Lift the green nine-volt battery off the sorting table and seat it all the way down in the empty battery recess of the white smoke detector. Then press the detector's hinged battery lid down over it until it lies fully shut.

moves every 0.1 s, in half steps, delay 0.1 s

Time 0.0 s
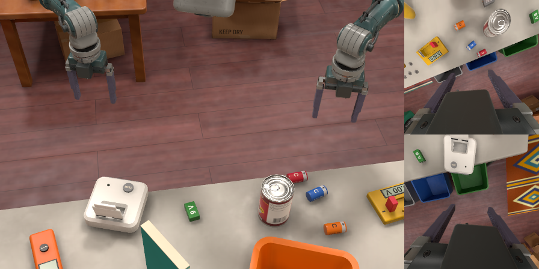C549 R434758499500600500401500515080e409703548 L580755481500600500401500515080e609693528

hold
R512496491498490500500 L500486500
R534488477496476503500 L500462500
R557478459495454503500 L502438500
R574472446494432501500 L502424500
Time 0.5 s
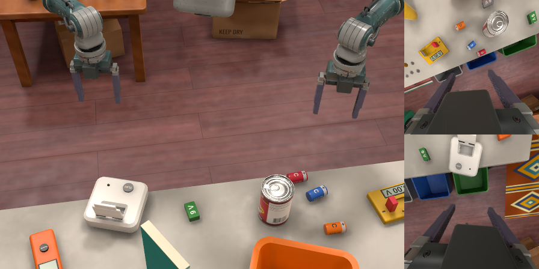C549 R441755494499600498400499497080e412704542 L580748481500600500401500515080e609690528

R579470440494418501500 L500418500
R578470443494414501500 L500416500
R575472448494412499500 L500424500
R571474450493412497500 L498434500e494484483
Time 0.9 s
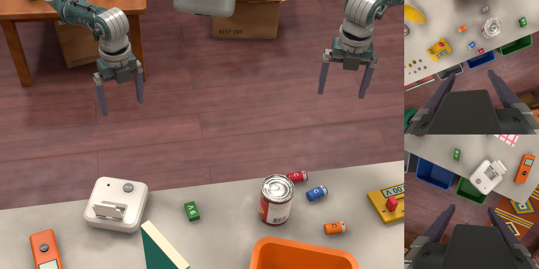C549 R457749482501600494420497440080e422702528 L580730481500600499401500515080e609687526

R569474451493414497500 L498456500e498482488
R571474448493414497500
R573472448495412495500
R575472448495412495500
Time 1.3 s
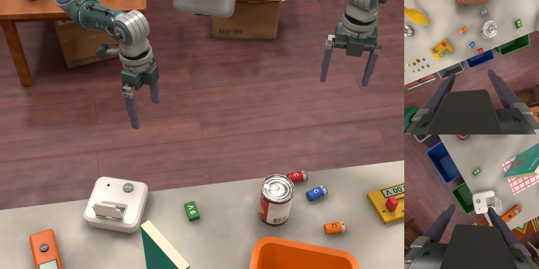C549 R472743471508599493471495404080e433697517 L580725481500600500401500515080e609684524

R573472448495420495500 L500500500
R571474448497430495500
R567474451497442495500
R560478457497458496500
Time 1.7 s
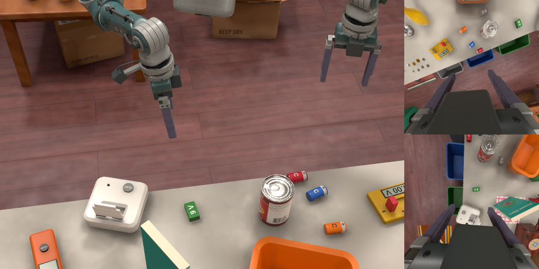C549 R487738461515599497522494403080e450688509 L580725481500600500401500515080e609684524

R548484465498478498500
R526490480
R509496492
R499500496500500500500
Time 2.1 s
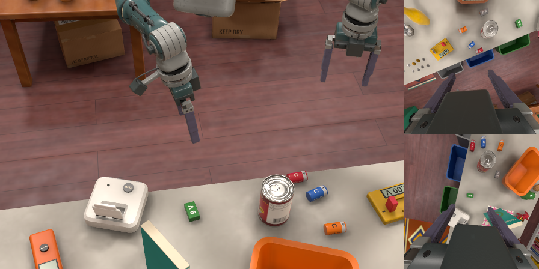C549 R494735456515599498532493405080e462681508 L580725481500600500401500515080e609684524

hold
hold
hold
R500504500 L500504500
R500512500e494514499 L500512500e498512502
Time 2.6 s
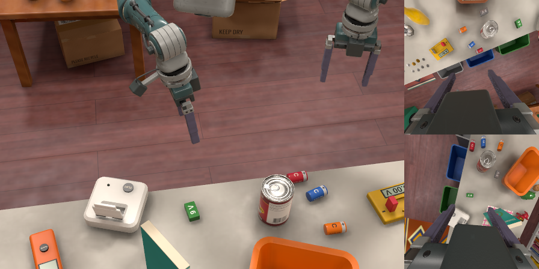C549 R494735456515599498532493406080e463681508 L580725481500600500401500515080e609684524

R500522502e494524499 L500522500e500524500
R500530500e496532501 L500530500e498532500
R500536498e500538500 L500536500e500538500
R500546500e500546500 L500546500e500546500
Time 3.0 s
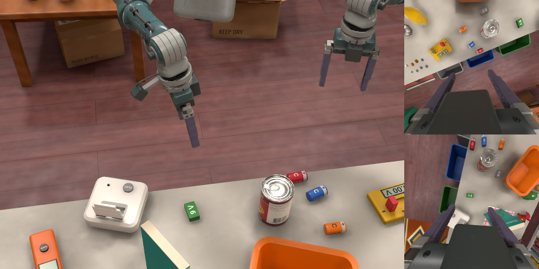C549 R494741456516599498532493406080e462687508 L580730481500600500401500515080e609691524

R500554502e498552500 L500552502e500550502
R500558500e498554500 L500558500e501550504
R500556500e500552500 L500556500e500548502
R500548500e500548500 L500548500e500546500
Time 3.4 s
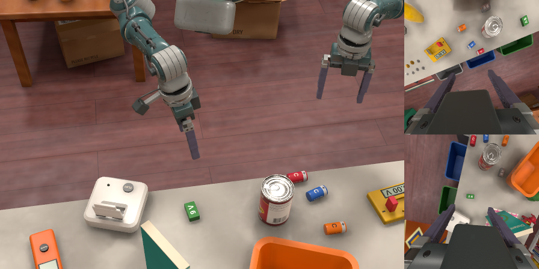C549 R494752456515599498532493405080e462698508 L580742481500600500401500515080e609701525

R500546500e500548500 L500546500e500546500
R500546500e500548500 L500546500e500548500
R500546500e500546500 L500546500e500548500
R500546500e498546500 L500546500e500548500
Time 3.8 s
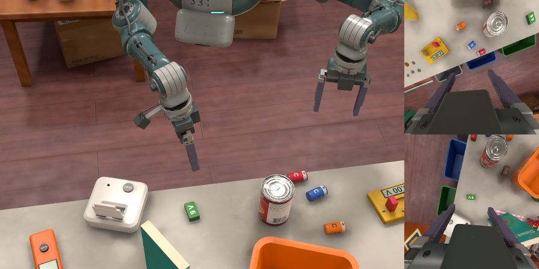C549 R494762456515599498532493406080e462709508 L580752481500600500401500515080e609711525

R500546498e498546500 L500546500e500546500
R500546500e500546500 L500546500e500546500
R500546500e500548500 L500546500e500546500
R500546500e500548500 L500546500e500546500
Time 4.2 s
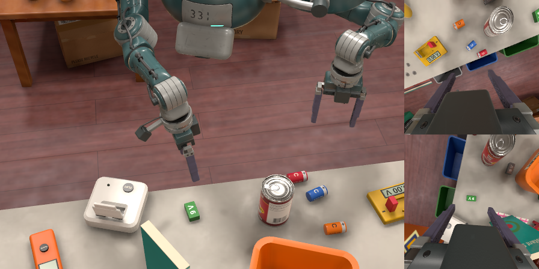C549 R494772456515599498532493406080e462719508 L580762481500600500401500515080e609721525

R500548500e500548500 L500548500e500548500
R500548500e500546500 L500548500e500548500
R500544500e498546500 L500544500e500546500
R500544500e498546500 L500544500e500546500
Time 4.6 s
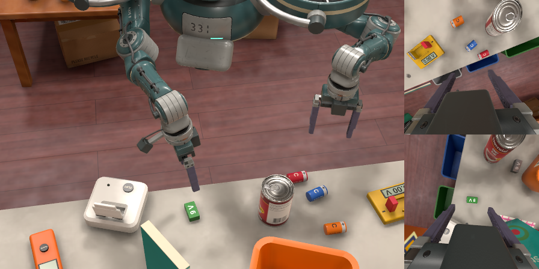C549 R494782456515599498532493406080e462728508 L580772481500600500401500515080e609731525

R500546500e500546500 L500546500e500546500
R500548500e500546500 L500548500e500546500
R500546500e500546500 L500546500e500546500
R500546500e500546500 L502546500e500546500
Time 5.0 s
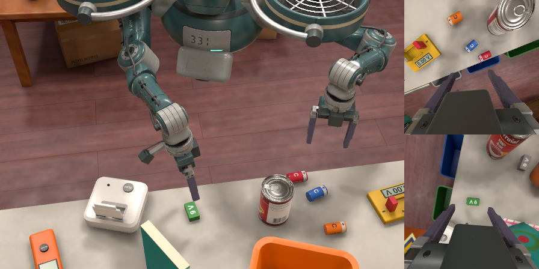C549 R494792456515599498532493406080e462738508 L580782481500600500401500515080e609741525

R500544500e500546500 L500544500e500546500
R500538500e500542500 L500538500e500544498
R500530500e500536500 L500530500e497540496
R500520500e500524500 L500520500e497528496
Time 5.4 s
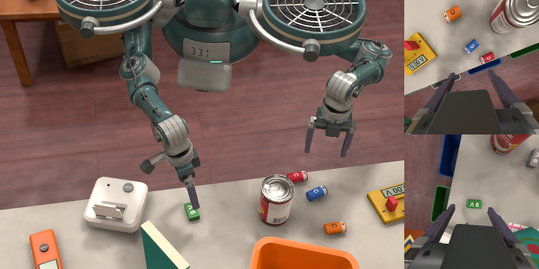C549 R494801456515599498532493406080e462747508 L580790481500600500401500515080e609750525

R502512500e500512500 L500512500e498512498
hold
hold
hold
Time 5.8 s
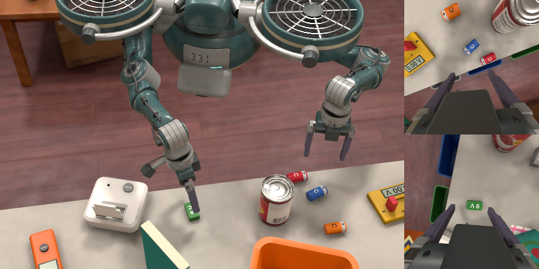C549 R494803456515599498532493406080e462748508 L580792481500600500401500515080e609752524

R498516498
R496532499
R496538499
R496538499498500500500
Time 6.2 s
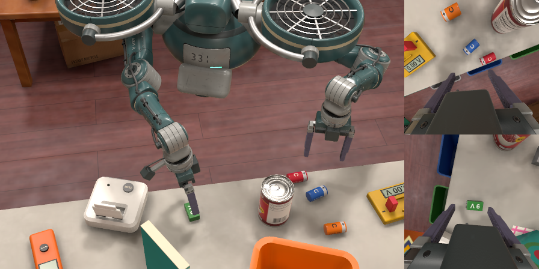C549 R493807456515599498532493406080e463751508 L580792481500600500401500515080e609752524

R498532498
R498526500
R500516500
R500508500
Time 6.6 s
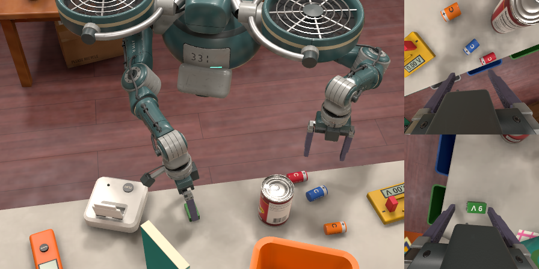C549 R493813456515599497532493406080e462754509 L580792481500600500401500515080e609752524

R497502507504500501500
R495498515509500502493
R493496518509500502500
R493496518509500502500
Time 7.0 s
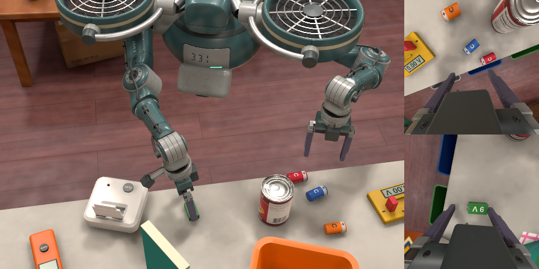C549 R492813458514599501532496405080e462753509 L580792481500600500401500515080e609752524

hold
R499498504502500502493
hold
R500500500500500500493
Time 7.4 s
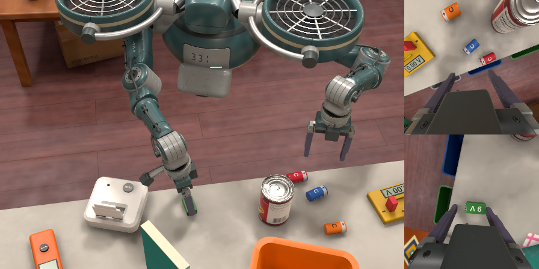C549 R491813460513599504532500405066e463753509 L580792481500600500401500515080e609752524

hold
R500502500500500500493
hold
R500500500500500500493
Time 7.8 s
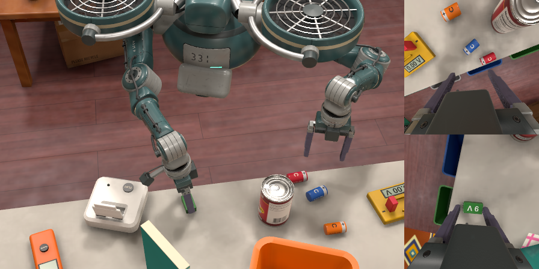C549 R491813460513599504532500405052e463753509 L580792481500600500401500515080e609752524

hold
R500500500500500500493
hold
R500496500500502500500
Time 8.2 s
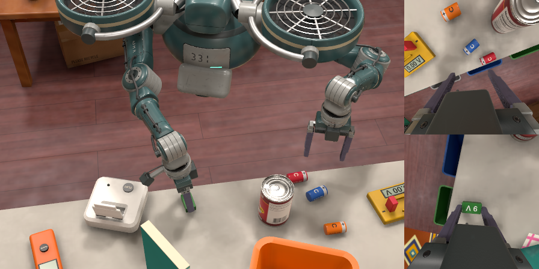C549 R491813460513599504532500405048e463753509 L580792481500600500401500515080e609752524

R496480501502510502500
R491462498502520502500
R483448495502540500500
R476444495502560500500
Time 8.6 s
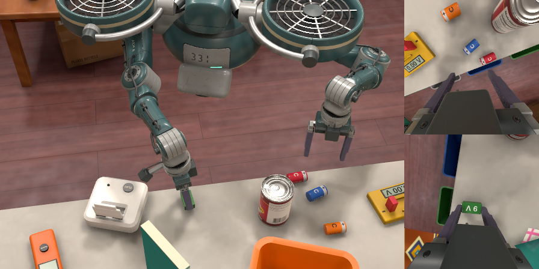C549 R490807459513599504521501402048e459751508 L580792481500600500401500515080e609752524

R466452495504568501500
R460464492506570499500 L500500500
R455478491504570499500
R453488489504570499500
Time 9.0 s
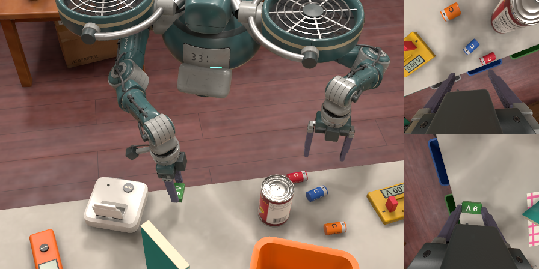C549 R483798458515599499472504404048e452750508 L580792481500600500401500515080e609752524

R453496489504570499500
R453500489504570497500
R453500489502572498500e461506510
R451500490502572498500
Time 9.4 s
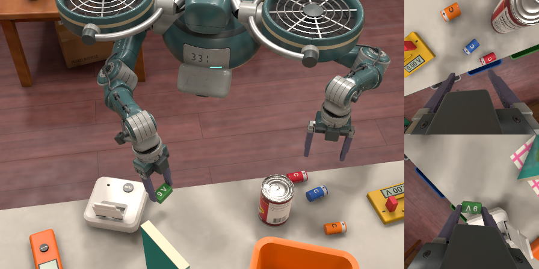C549 R473797456514599494429506430048e444751510 L580792481500600500401500515080e609752524

R451500490502570498500
R451500490502570498500
R447500489502570498500
R442500488502568498500
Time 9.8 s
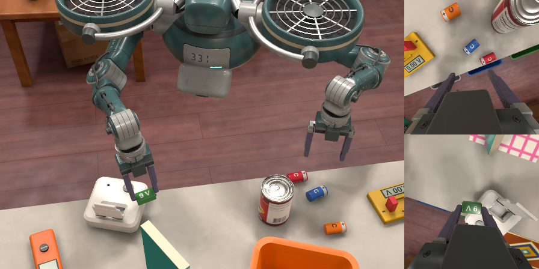C549 R462797454512599489404508474048e439752512 L580792481500600500401500515080e609752524

R432502486502564498500
R429504484499552496500
R438508486498532498500
R455512489
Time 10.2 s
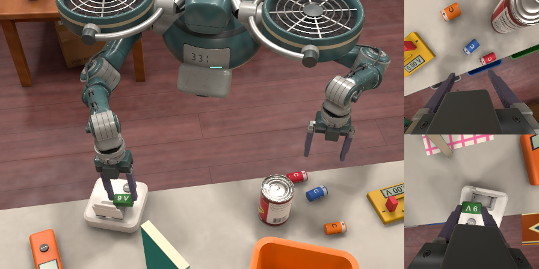C549 R448798451509598485402511516048e435752513 L580792481500600500401500515080e609752524

R474508493
hold
R500500500
hold
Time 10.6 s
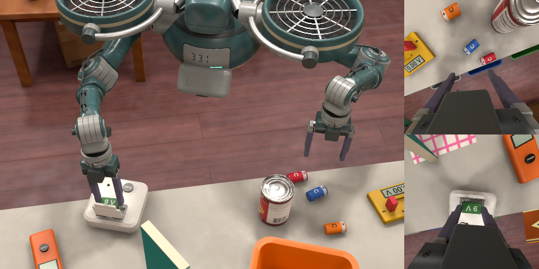C549 R444799449508598484402511518048e435752513 L580792481500600500401500515080e609752524

hold
R502508500
R502518498
R502522500500498500500
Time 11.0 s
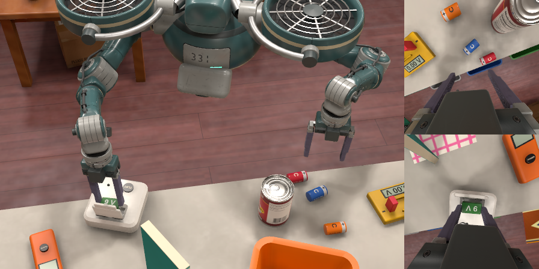C549 R444800449508598484402510518048e435752513 L580792481500600500401500515080e609752524

R500518500
R500516500
R500514500
R500512500
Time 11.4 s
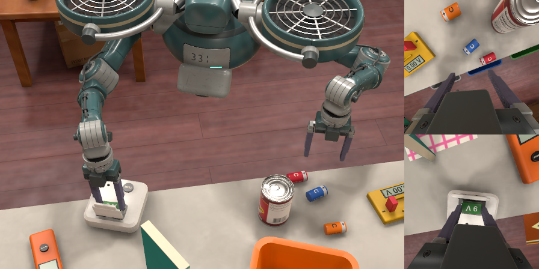C549 R444804449508598484402511517048e435754514 L580792481500600500401500515080e609752524

R498514500
hold
hold
hold
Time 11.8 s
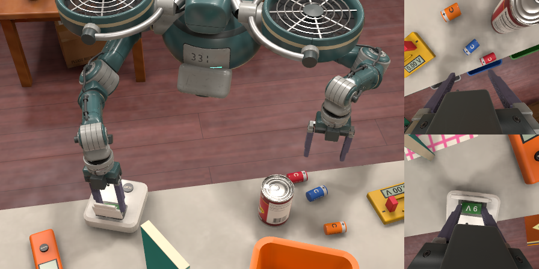C549 R444806449508598484402511517048e435755514 L580792481500600500401500515080e609752524

R498502500
R498498500502500500510
R500498500502500500505
hold
hold
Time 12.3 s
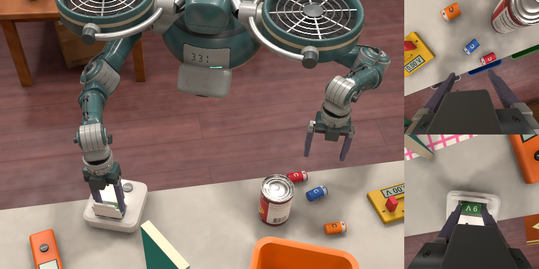C549 R444806449508599485402511517053e436754513 L580792481500600500401500515080e609752524

R500498498
R498492492
R497486486
R498488488
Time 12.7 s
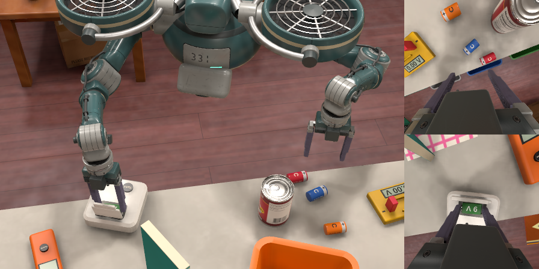C549 R444804448508599485402511517053e438751512 L580792481500600500401500515080e609752524

hold
hold
R500502500500500500493
hold
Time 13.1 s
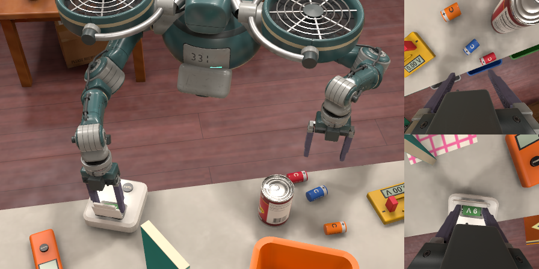C549 R444803447508599485402511517053e439750511 L580792481500600500401500515080e609752524

R500500500
hold
R500500502500502500493
hold
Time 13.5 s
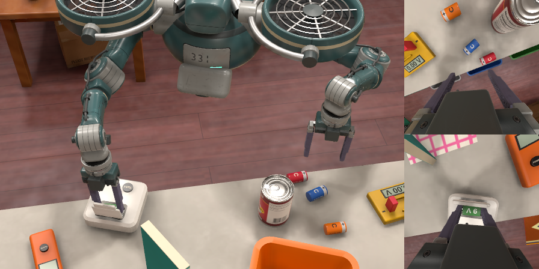C549 R444803447508599485402511517041e439751511 L580792481500600500401500515080e609752524

R498500500500500500493
hold
R500500498500500500496
R502500500
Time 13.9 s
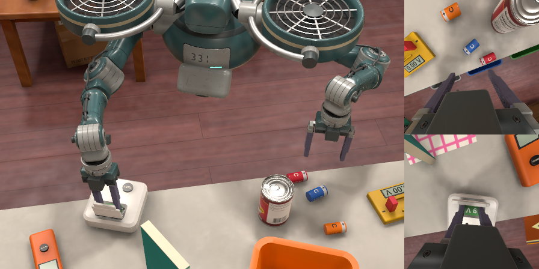C549 R443803447508599485402511518029e439750511 L580792481500600500401500515080e609752524

hold
R498506500
R496514501
R498514502
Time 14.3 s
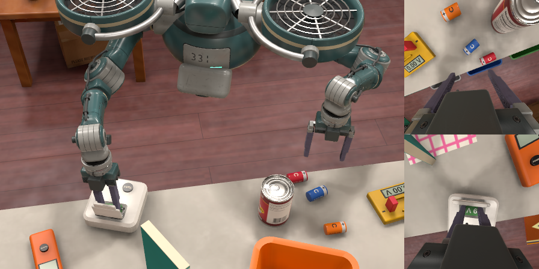C549 R443804447508599485402511518029e439751511 L580792481500600500401500515080e609752524

R498512502
R498514500
R498514500
R498514502
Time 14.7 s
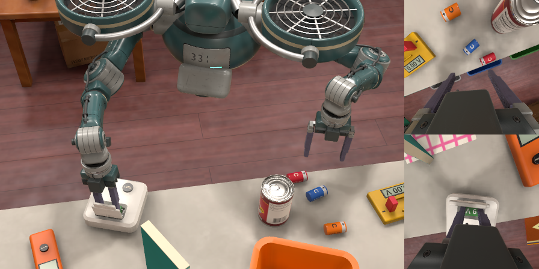C549 R443806447508599485402511518029e439752512 L580792481500600500401500515080e609752524

R499514504
R499512504501500506500
R501514504502500512500
R503516504503500516500
